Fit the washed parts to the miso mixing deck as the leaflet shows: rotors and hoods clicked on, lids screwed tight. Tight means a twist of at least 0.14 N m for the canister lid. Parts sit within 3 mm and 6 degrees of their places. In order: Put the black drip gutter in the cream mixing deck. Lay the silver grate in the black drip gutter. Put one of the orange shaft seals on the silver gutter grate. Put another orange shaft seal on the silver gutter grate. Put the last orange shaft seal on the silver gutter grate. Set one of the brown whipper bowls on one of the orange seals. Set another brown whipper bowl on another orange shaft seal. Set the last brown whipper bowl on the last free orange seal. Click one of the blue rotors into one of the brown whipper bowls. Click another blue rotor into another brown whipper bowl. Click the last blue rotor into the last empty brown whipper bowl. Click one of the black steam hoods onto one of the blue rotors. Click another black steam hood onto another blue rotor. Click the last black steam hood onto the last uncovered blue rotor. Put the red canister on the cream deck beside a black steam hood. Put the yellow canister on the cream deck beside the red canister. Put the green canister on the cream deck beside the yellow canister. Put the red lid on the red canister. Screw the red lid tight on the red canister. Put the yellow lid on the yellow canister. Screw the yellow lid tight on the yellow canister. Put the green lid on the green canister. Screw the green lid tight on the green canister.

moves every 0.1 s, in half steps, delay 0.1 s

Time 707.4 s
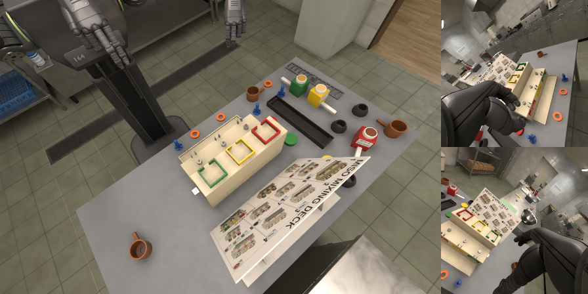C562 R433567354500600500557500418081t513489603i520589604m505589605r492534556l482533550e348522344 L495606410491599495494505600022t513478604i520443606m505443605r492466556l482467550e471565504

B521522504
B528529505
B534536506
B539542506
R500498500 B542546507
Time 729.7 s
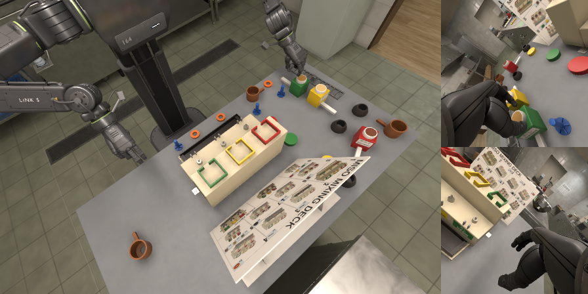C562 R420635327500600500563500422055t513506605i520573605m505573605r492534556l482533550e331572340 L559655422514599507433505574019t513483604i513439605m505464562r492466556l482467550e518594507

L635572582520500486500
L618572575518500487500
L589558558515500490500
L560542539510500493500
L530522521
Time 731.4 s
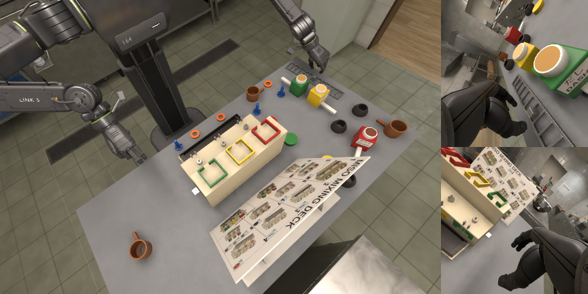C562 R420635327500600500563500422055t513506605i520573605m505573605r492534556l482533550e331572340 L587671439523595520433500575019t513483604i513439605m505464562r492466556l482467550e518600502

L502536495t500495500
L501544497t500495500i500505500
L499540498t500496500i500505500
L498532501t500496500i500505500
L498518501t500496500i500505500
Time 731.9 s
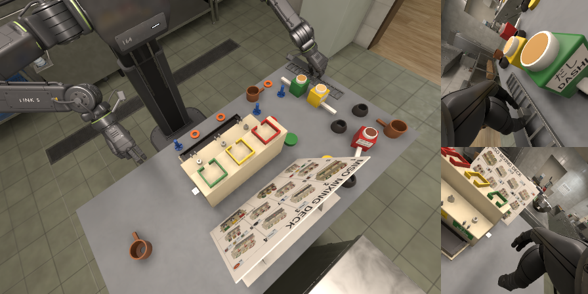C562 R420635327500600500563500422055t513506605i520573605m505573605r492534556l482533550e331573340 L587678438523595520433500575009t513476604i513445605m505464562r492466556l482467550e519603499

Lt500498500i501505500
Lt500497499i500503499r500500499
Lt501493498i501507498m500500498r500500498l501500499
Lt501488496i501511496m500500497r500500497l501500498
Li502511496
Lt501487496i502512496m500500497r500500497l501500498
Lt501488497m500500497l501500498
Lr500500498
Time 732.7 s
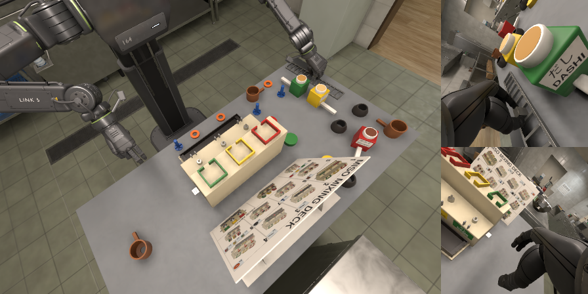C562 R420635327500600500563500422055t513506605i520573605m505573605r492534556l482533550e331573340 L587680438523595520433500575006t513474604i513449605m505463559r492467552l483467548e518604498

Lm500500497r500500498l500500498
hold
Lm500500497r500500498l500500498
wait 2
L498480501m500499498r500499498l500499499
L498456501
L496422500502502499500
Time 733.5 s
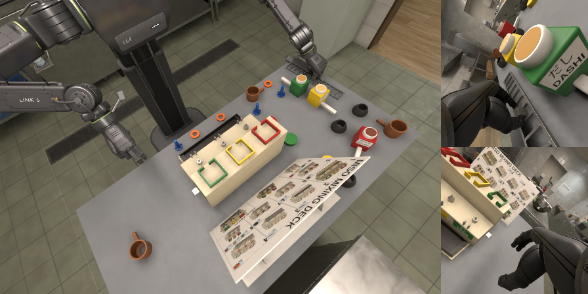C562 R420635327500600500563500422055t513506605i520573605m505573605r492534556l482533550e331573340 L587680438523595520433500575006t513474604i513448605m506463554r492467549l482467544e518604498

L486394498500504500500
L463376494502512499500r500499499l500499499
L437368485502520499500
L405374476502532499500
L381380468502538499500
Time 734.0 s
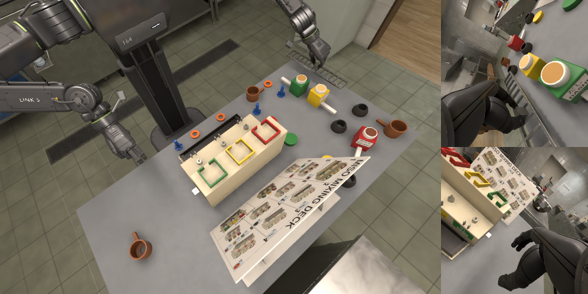C562 R420635327500600500563500422055t513506605i520573605m505573605r492534556l482533550e331573340 L583660437525595520438500578006t513474604i513448605m506462553r492465547l482465543e518594506

L365390462504544498500r499499500
L357398455504548498500
L352408449504552498500
L351416443502554499500
L348428437502556499500
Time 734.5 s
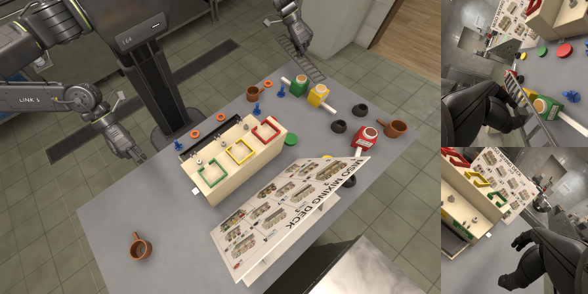C562 R420635327500600500563500422055t513506605i520573605m505573605r492534556l482533550e331572340 L557637429532594513464500593006t513474604i513448605m506462553r491464547l482465543e515582515

L347438431501556497500
L345454423501558497500
L346470416501560497500
L347488409501560497500e538558410
L351502402500560496500e538568392
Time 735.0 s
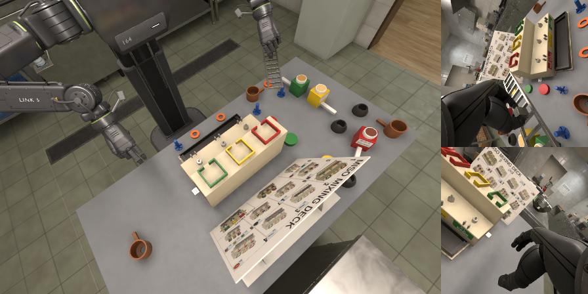C562 R420635327500600500563500422055t513506605i520573605m505573605r492534556l482533550e331572340 L530626415537593502498499600006t513474604i513448605m506462553r491464547l482465543e517585511

L355518398500560496500
L361534395498560496500
L370550395498558496500
L378562393496556497500
L384576393496554497500
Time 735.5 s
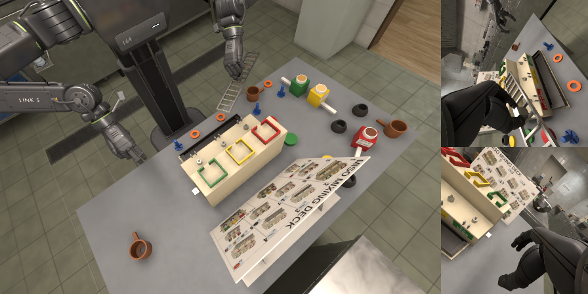C562 R420635327500600500563500422055t513506605i520573605m505573605r492534556l482533550e331572340 L498630392537592485543497590006t513474604i513448605m506462553r491464547l482465543e523600486

L391586393496552497500
L403596399496546497500
L417600410496542497500
L439602432496532497500
L460598455497520499500
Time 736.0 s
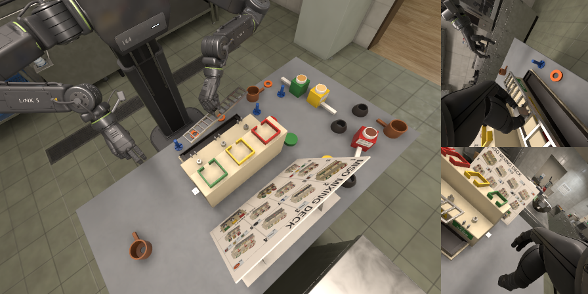C562 R420636327500600500563500422055t513506605i520573605m505573605r492534556l482533550e331572340 L477648369531591472572497570006t513474604i513448605m506462553r491464547l482465543e517615461

L479592479497510499500
L492582493
L498566501
L500548504
L500528504
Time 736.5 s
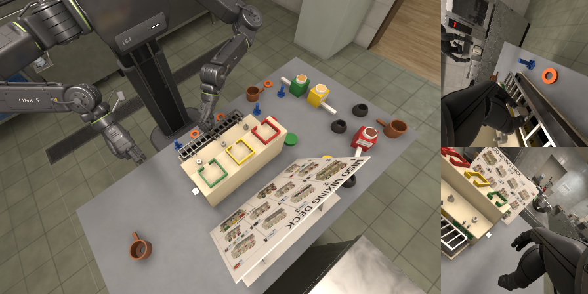C562 R420635327500600500563500422055t513506605i520573605m505573605r492534556l482533550e331572340 L471666363529590468578497563006t513474604i513448605m506462553r491464547l482465543e511623457

hold
hold
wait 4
L501500502
hold
L502498504
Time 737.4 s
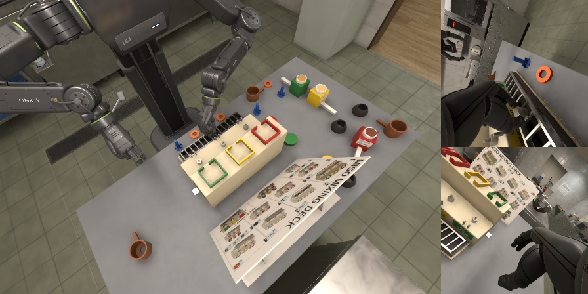C562 R420636327500600500563500422055t513506605i520573605m505573605r492534556l482533550e331572340 L472670363529590468578497563006t513474604i513448605m506462553r491464547l482465543e510624457

hold
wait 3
L504500498498500501500
L506500495
L506504495
L504506498498500501500
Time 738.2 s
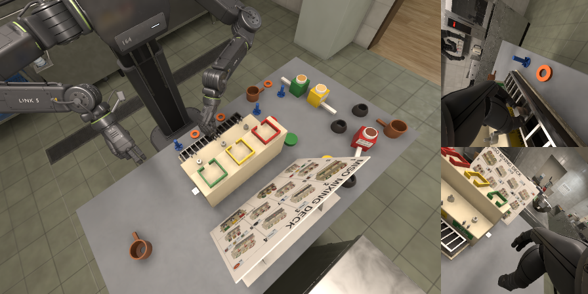C562 R420636327500600500563500422055t513506605i520573605m505573605r492534556l482533550e331572340 L472670363529590467578498563006t513474604i513448605m506462553r491464547l482465543e510624457

L501510502
L499512503
L495508503
L490504503
L489502501502500504500
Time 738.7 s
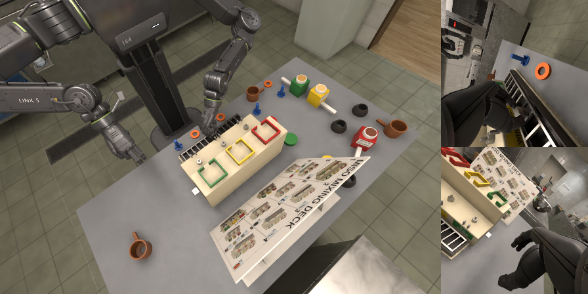C562 R420636327500600500563500422055t513506605i520573605m505573605r492534556l482533550e331572340 L473672362528590467578498563006t513474604i513448605m506462553r491464547l482465543e509625457

L496504500507500510500
L501506497513500516500
L505508497515500517500e506484481
L505506497512500514500e507484483
L508504498
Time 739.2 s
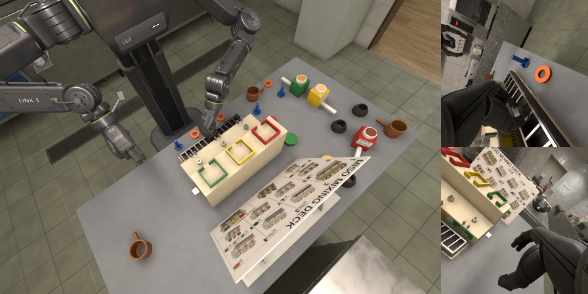C562 R420636327500600500563500422055t513506605i520573605m505573605r492534556l482533550e331572340 L472674362522593472578500563006t513474604i513448605m506462553r491464547l482465543e509624455

L508504498
L506506499
L503506501
hold
hold
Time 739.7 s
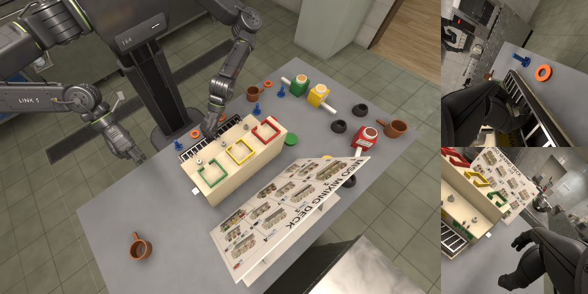C562 R420635327500600500563500422055t513506605i520573605m505573605r492534556l482533550e331573341 L473675361519595475578501563006t513474604i513448605m506462553r491464547l482465543e510623454

Lt502490497i502509497
L501502502t501496499i501504499
L501500502t500501500i500499500
L501498502
L501494502t500502500i500498500
L499486503t500502500i500498500
L499480503t500504500i500496500
L499478503t500503500m500500501r500501501l500500501
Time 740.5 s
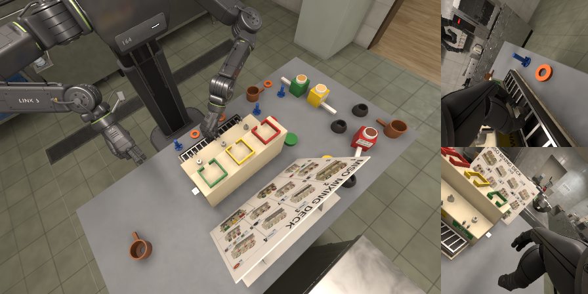C562 R420636327500600500563500422055t513506605i520573605m505573605r492534556l482533550e331573340 L473675361519595475578501563010t513476605i513446605m506462553r491464547l482465543e510623454

L501478502m500501505r500501504l500501503
L499478503m500502506r500501503
L499482503m500501506r500501506l501502504
L499488503m500500505l500500503
Lm500500502
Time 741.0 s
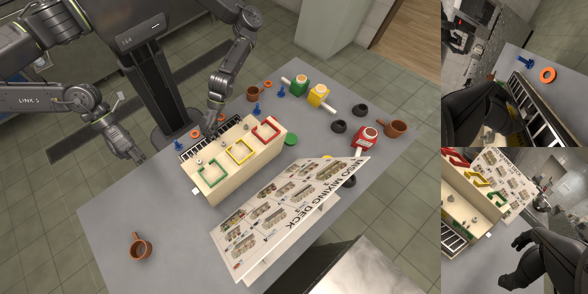C562 R420636327500600500563500422055t513506605i520573605m505573605r492534556l482533550e331573340 L473670361519595475578501563013t513479604i513442606m506464558r491466551l482466546e511621454

Lm500500502r500500502l500500501
Lm500500502l500500501
hold
Ll501500501
hold
Lt500501500i500499500
Lt500507501i500491501m499499509
Lt500518501i502483501m498490527
Lt500526500i503476500m497469540
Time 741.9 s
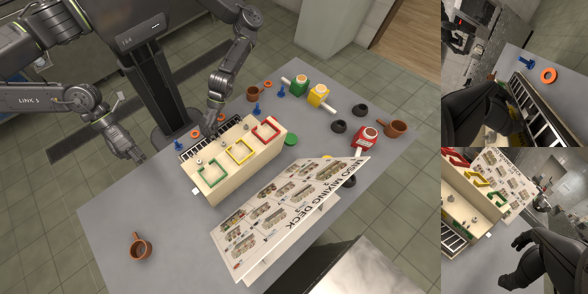C562 R420636327500600500563500422055t513506605i520573605m505573605r492534556l482533550e331573340 L473670361519595475578501563016t512480605i513440606m505464564r491466555l482467549e511621454

Lt500525498i504477498m500454533l500501501
Li505485497m501456516
Li504493498m502475502
Lm501487499
Lm501495500
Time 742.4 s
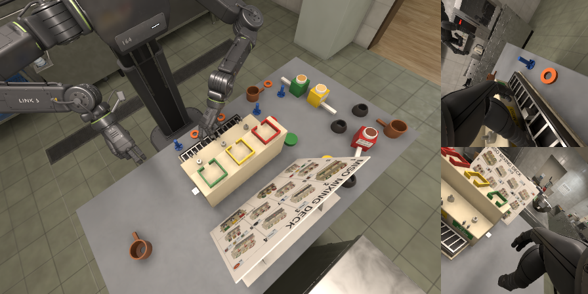C562 R420636327500600500563500422055t513506605i520573605m505573605r492534556l482533550e331573340 L473670361519595475578501563081t512509604i519412604m505415605r491466555l482467550e511621454

R504504509500496500500 L504492509501502502500t500495501i500509501m501508501
R513514522500490500500 L514484520503504501500t500490501i500515501m500513500
R531534545500476500500 L534468541504508503500t500486501i500514501m500512500
R552558573500460500500 L557450570506514504500t500496501i500501500m500499500
R569578598500448500500 L579438595510518506500t500492500i500502500m500502500r500500499l500500499
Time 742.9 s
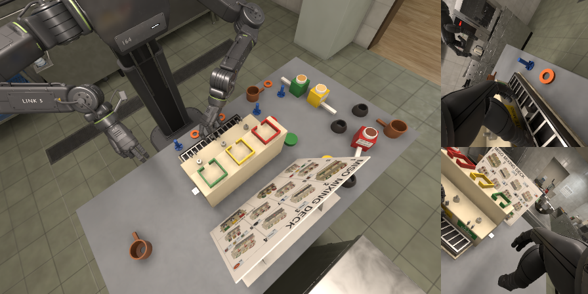C562 R422638329500600500567500426055t513506605i520573605m505573605r492534556l482533550e333573339 L475668364518595476579501561065t513501605i520424605m505423605r491466555l482468550e513619456

R579590613500440500500e607526460 L594436612513522507500t500498500i500502500m500504500r500500501l500499500
R585596621500434500500e623536461 L602442624513524509500t500499499m500505500
R586600623502432499500e633548472 L605452631515526508500t500499499m500503500r500500501
R584600624502434499500e632554479 L607468634515526508500t500497500i500502500m500502500r500500499
R582596620501436497500e635562493 L608486636517526507500t500498500i500501500m500501500r500500499l500501500
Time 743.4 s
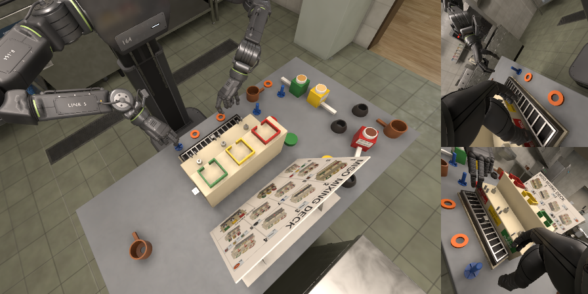C562 R437656350499600499591501459055t513506605i520573605m505573605r492534556l482533550e354578332 L493656386510598481587501549058t513497604i520426605m505426605r491466556l482467550e521607476

R571582606501444497500 L609502633517526507500
R554564581501456497500 L607520634517526507500
R533542553501470497500 L605536631516526505500
L600552629516526505500e494486537
R505508511 L596562622515524504500e501482515
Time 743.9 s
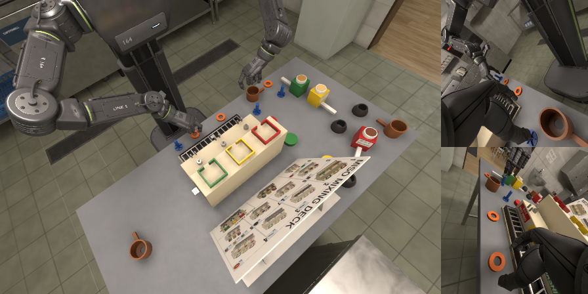C562 R451672370499600500600501495055t513506605i520573605m505573605r492534556l482533550e376589332 L515658414503599490595501532055t513495605i520427605m505427605r491466555l482468550e521599493

L589572616514522502500e506480499
L578568598513518500500e506482490
L558554576511514499500e506488486
L538536548508510498500e505494484
L518518527
